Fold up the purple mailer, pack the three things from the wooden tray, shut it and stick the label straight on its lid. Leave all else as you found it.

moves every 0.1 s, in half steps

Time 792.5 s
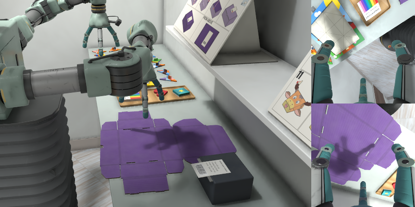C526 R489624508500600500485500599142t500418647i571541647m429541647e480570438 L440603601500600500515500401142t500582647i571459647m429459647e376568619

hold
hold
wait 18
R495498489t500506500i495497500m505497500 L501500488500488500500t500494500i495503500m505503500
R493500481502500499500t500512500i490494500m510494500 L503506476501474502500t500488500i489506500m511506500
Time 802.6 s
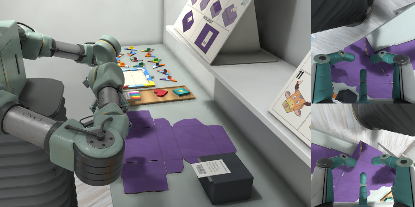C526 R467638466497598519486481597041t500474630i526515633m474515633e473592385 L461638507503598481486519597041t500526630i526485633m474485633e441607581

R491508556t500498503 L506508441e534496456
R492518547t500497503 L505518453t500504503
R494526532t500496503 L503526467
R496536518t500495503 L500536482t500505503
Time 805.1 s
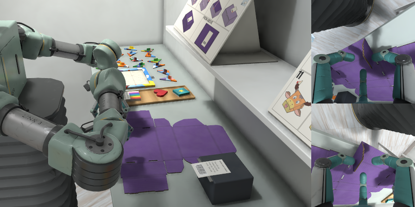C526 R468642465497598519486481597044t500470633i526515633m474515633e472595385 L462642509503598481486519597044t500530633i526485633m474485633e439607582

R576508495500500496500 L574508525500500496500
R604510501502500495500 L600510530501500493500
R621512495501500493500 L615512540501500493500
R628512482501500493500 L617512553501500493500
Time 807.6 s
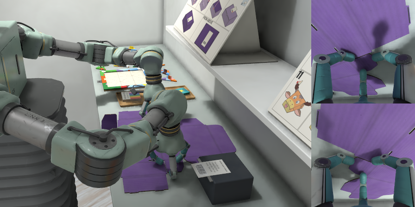C526 R512653458505598519485482597045t500469633i526515633m474515633e473594387 L502653528509598482487519597045t500531633i526485633m474485633e441605581

R498486505 L499488494
R497482504 L499484494t500498500
R497478504 L499478494
R496474506t500503499 L498472492t500497499
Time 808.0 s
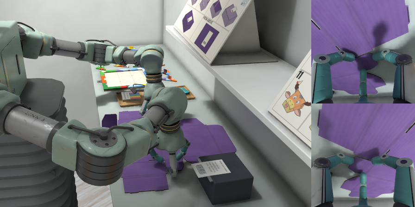C526 R512651459504598519485482597045t500468633i526515633m474515633e473593387 L502651528509598482487519597045t500532634i526485633m474485633e441604581

R496468509 L499466489t500496499
R496462513t500504499 L499462485t500496498
R495458521 L501458479t500495498
R494456528t500505498 L502456472
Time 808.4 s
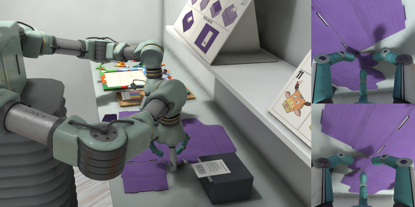C526 R512646460505598519485482597045t500468634i526515633m474515633e474590387 L502646526509598482487519597045t500532633i526485633m474485633e443601581

R493458535 L501456463499500498500t500494498
R491460543t500506498 L502460456500500496500t500494498
R490466550 L505466448t500494498
R490474555 L505474444500502496500t500495499
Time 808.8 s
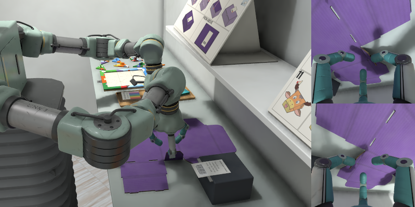C526 R511640466505598519485482597042t500472631i526515633m474515633e476587391 L503640521511598483487519597042t500527630i526485633m474485633e446598578

R490482559503500501500 L505482439
R489490562 L505490439498500501500t500500502
R489500562t500499502 L507500438
R490508559t500498502 L506508441498500505500t500503503
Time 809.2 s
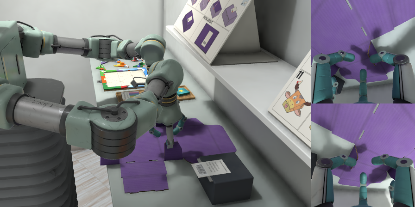C526 R510638475504598520485481597041t500474631i526515633m474515633e478586399 L504639512511598482488519597040t500525630i526485633m474485633e450597572

R491516547t500497503 L504516451t500504503
R492524533t500496503 L501524463t500505503
R494534519 L500534478t500505503
R496542509t500497501 L499542489t500504502
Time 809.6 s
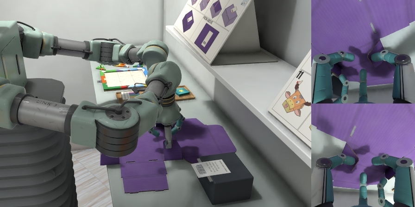C526 R509642481504598520485481597044t500470634i526515633m474515633e479588404 L505643506509598482488519597044t500530633i526485633m474485633e453599567

R496544505t500498500 L498544496t500502501
R496544502 L497544499
R498538501 L497540499
R498532501 L499534498t500500499
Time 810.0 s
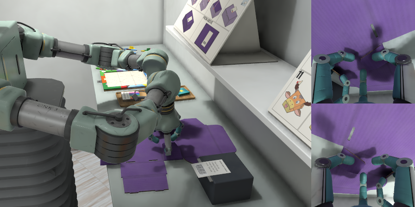C526 R509649481504598520485481597044t500469633i526515633m474515633e479593404 L505649506509598482488519597044t500531634i526485633m474485633e452603566

R497524499 L499524498
R499516498 L497516499
R499508498
hold
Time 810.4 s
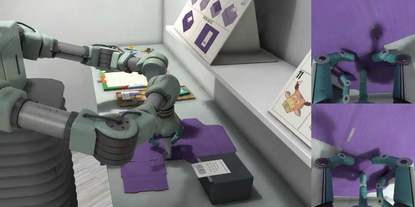C526 R509652481505598520485481597044t500470632i526515633m474515633e478595405 L505652506510598482488519597044t500530632i526485633m474485633e451605566

Lt500501501
Rt500499501
Lt500501502
hold
R498500501 L497500499
R498488501 L499488498
R498472501 L497474499
R499456494 L496456506
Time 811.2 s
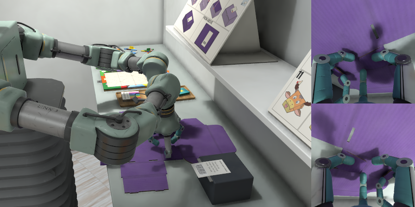C526 R509650481504598520485481597044t500469633i526515633m474515633e478594405 L505650506509598482488519597044t500530633i526485633m474485633e451604566

R500444482 L496444518t500501501
R502446465 L492444533
R503452453 L491452545
R505470448t500501500 L491470549t500499499
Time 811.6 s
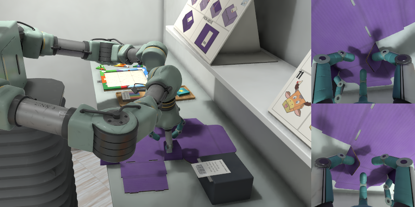C526 R510642476505598520485481597044t500469633i526515633m474515633e479589401 L504643511509598482488519597044t500531634i526485633m474485633e451600570

R502488452 L492488547
R485498465498500501500 L495498534
R462502479496500502500t500500499 L497502521502500499500
R431500488495500503500 L501502511505498497500
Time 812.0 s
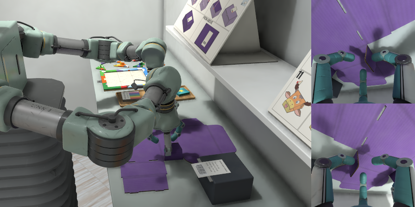C526 R507642471504598519485482597044t500470633i526515633m474515633e477589395 L504642516509598482488519597044t500530633i526485633m474485633e449599574

R405500495493500504500 L504504507507498496500
R393500501493500504500 L505504504509498495500
R394500512493500504500 L506504504512500496500
R414498539 L506504504512500496500
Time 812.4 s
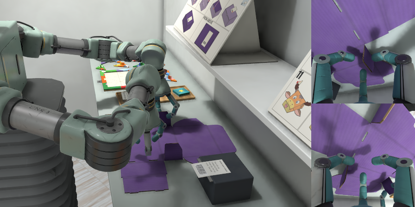C526 R492642471503599516486485598044t500470632i526515633m474515633e476589393 L505643517512598487487514598044t500530633i526485633m474485633e449598574

R439496565496500502500 L507504505512500496500
R463496577 L507504505511498495500
R478496572 L507504505509498495500e507490492
R487496549 L505504504507498496500e506488495
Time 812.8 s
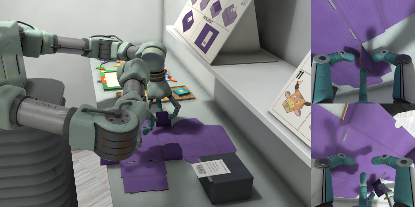C526 R486642482502599514486486598044t500470632i526515633m474515633e479590402 L506645518514599493487509599044t500530633i526485633m474485633e450597573

L504502503505500497500
R496496509
hold
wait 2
Rt500504502i499500502m501499502
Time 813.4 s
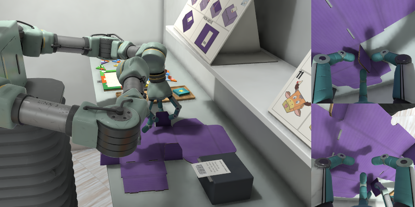C526 R485642484502599515486486598044t500470632i526515633m474515633e479590406 L507645518515599494487508599044t500530633i526485633m474485633e451595572

Rt500519508i497499510m503498510
Rt500537508i491498518m507495518
Rt500550500i490498519m508495519
Rt500545490i490498512m508494512
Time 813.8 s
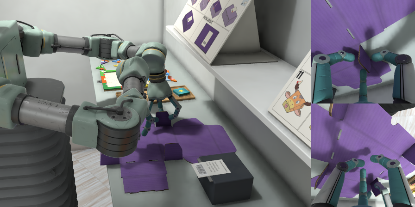C526 R485642484502599515486486598023t500505642i522516651m477513651e479590406 L507645518515599494487508599044t500530633i526485633m474485633e451595572

Ri491497504m507495504
Rt500510494i494498500m505497500
Rt500505496i496498500m504498500
hold
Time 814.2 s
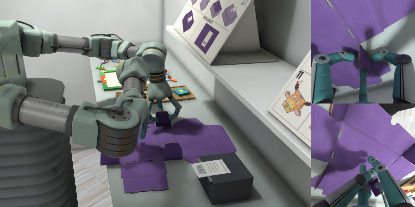C526 R485642484502599515486486598031t500531632i514513655m483509655e479590406 L507645518515599494487508599044t500530633i526485633m474485633e451595572

R500504500 Lt500494500i496502500m504502500
R499514503 L498496501
R499524503 Lt500494500i496502500m504502500
R499528503 L497496504t500496500i496502500m504502500
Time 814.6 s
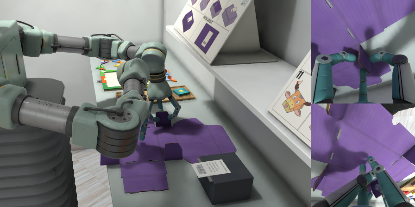C526 R485644484502599515486486598030t500534630i513513656m485508656e479591406 L507645518515599494487508599035t500524633i522487633m478487633e451595573

R498528501 Li496503500m504502500
R498526501 L497498504t500497500i496503500m504502500
R497524499 L499498503t500497500i496503500m504503500
R497520499 L499498503t500497500i496502500m504503500
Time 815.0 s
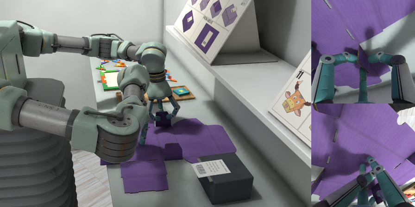C526 R485648485502599515486486598030t500534630i513512656m485508656e479594406 L507645519515599494487508599025t500521633i518490633m482490633e450595573

R499520498i501500500 L499498503t500496500i496502500m504503500
R499524498i501501500 L499498503t500496500i495502500m505502500
R501528497 Lt500496500i496502500m505502500
R501530497i501501500 Lt500496500i496502500m505502500
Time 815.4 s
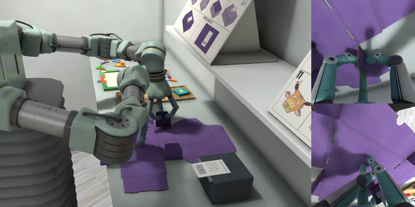C526 R485648485501599516485485598029t500534630i512512655m485508656e478595406 L507645519515599494487508599015t500516633i513492633m487492633e450595573

Ri502501500 Lt500495500i496503500m504503500
Lt500495500i496503500m504503500
Ri501500500 Lt500495500i495503500m504503500
Ri500499500 Lt500500499i495503500m502501500
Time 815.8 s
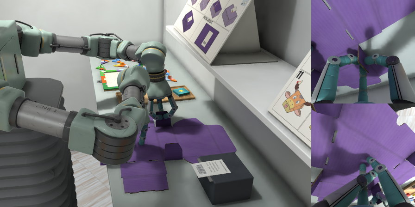C526 R485648485501599516485484598029t500534630i512512655m485508656e478595406 L507645519515599494487508599005t500511634i509495633m491495633e450595573

Li495503499m500500499
Lt500495497i496503496m505503496
Lt500488493i489507489m513508489
Lt500483489i483510482m519511483
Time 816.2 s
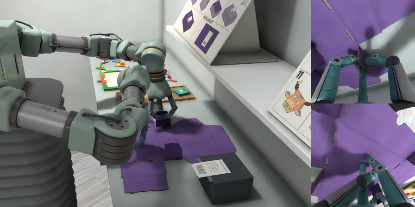C526 R485648485501599516485484598029t500534630i512512655m485508656e478595406 L507645519515599494487508599001t500510633i506495633m493495632e450595573

Rm499501500 Lt500484488i482512481m519512482
L502498499t500484488
hold
Ri499499501
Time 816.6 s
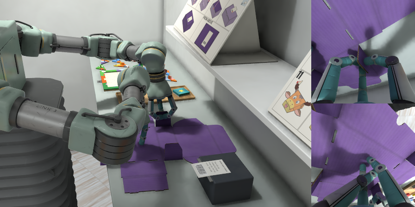C526 R485648485501599516485484598029t500534630i512512655m485508655e478595406 L507645519515599494487508599000t500510633i505495632m495495632e450595573

L503498501
R501530497i501500501
Ri503501501
hold
Ri503502501m500499500
R499532498 L500496500501500497500
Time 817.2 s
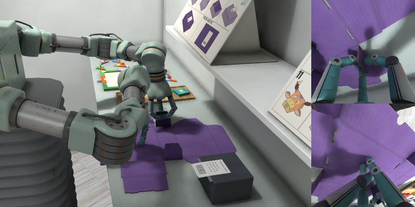C526 R485648485501599516485484598029t500534630i511511655m485509655e478595406 L507645519514599494487508599000t500510633i506495632m495495632e450595573

R499534498i504502501 L497494499
L493492499502500495500
L488490499502500495500m518512481
Rm499499500 L484490499501500493500
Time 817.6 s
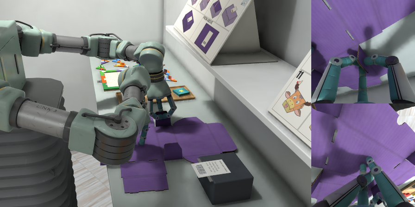C526 R485648485501599517485484598028t500534630i512511656m485508655e478595406 L506644519517598495487507599000t500509633i505495632m495495632e450595574

Ri504503501 L481490498500500491500
Ri504503500 L479490497502500490500e489494519
Ri505504500 L473492496501500488500e490486521
Ri506504500 L469492496501500488500t500484487e489490522
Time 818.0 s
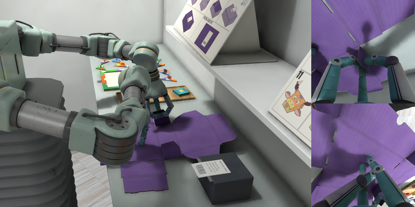C526 R485648485500599517485484598029t500534630i513512655m485507655e478595405 L504643519523597496487507599000t500509633i505495632m494495632e448595576

Ri504503500 L464496496501500488500
Ri505504501m499500500 L461498495503500487500
Ri507506502 L460504496503500487500e486498521
R498534496495502498500i507506502m499501501 L459508494503500487500e487498518
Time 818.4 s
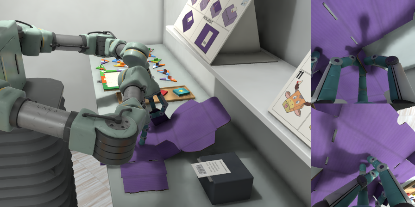C526 R485648485501599517485484598030t500534630i514512654m485507655e478595405 L500643518530595497488507599000t500510633i505495632m494495632e446595580

Ri501503501 L457514495502500486500e485500519
Ri507506502 L457520495502500486500e484508517
Ri501502501m498501500 L459526494502500486500
Ri501502502m497501500 L461530495502500490500
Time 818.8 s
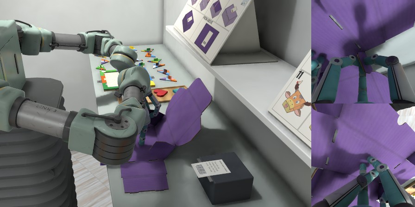C526 R485649484501599516485484598030t500534630i513513654m486508656e478595405 L495644517539592498489507599000t500510633i505495632m494495632e444595583

Ri506505503m498500500 L464532496
Ri504503502m496502501 L470534498
Ri503502501m496502501 L474532498
Ri504502501m496503501 L479530499
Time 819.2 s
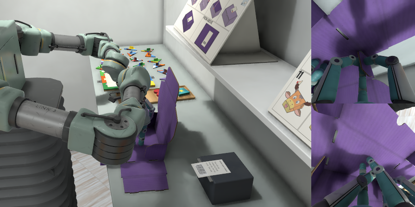C526 R485648484500599516485484598028t500534630i512513655m486507656e478595405 L491647517542591498489507599000t500510633i505495632m494495632e442597584

L482526500
Ri505503501m497502500 L487522500
Rm497501500
Rm498501500
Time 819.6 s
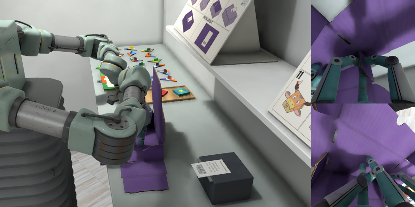C526 R485648484500599517485484598027t500534630i512512655m487506655e478595406 L489649517543590498489507599000t500510633i505495632m494495632e442598584

Rm496502501
Ri504502501m496502501
hold
Rm496503501 L494512501t500488491i486510487m514510487
Ri505502501m497502500 L497504499t500496497i495504496m506504496
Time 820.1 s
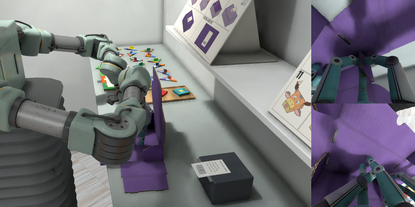C526 R485648484500599517485484598028t500534630i512512655m487507655e478595406 L489649517542591498489507599000t500510633i505495632m494495632e442599584

L502496499t500501500i501500500m499500500
Ri506502501 L492494497499500507500t500502500i502499500m498499500
Ri505502501 L478492496498500510500t500504500i503498500m497498500
L451490491497500517500t500504500i503498500m497498500
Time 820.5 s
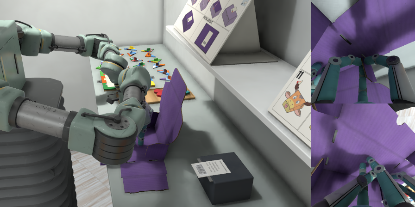C526 R485648485500599517485484598026t500534630i512512655m489506655e478595406 L488649516540592498489507599005t500512633i507494633m492494632e442598583

L429488489497500521500t500512500i511494500m490495500
Rm496503501 L410486487496500527500t500517500i518491500m483491500
Ri505503501 L401486486496500531500m485493500
L398486485496500531500t500507500i510496500
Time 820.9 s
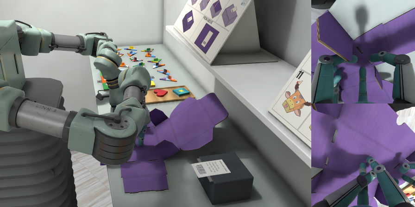C526 R485648485500599516485484598026t500534630i512512655m489506655e478595406 L476647514528596496488507599037t500528633i522486633m478487632e442597584

Ri506503501 L403486486496500531500
L418488488498500526500
Ri505502501 L437492492497500520500
Ri504501501 L461494495499500512500
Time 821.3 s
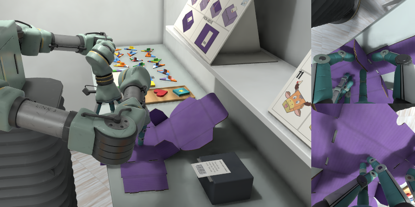C526 R485648485500599516485484598027t500534630i513512655m489506655e478595406 L462645512514599495487507599044t500530633i526485633m474485632e442597584

hold
hold
Ri503501501
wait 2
R499536498 Lt500498499i496502500m504502500
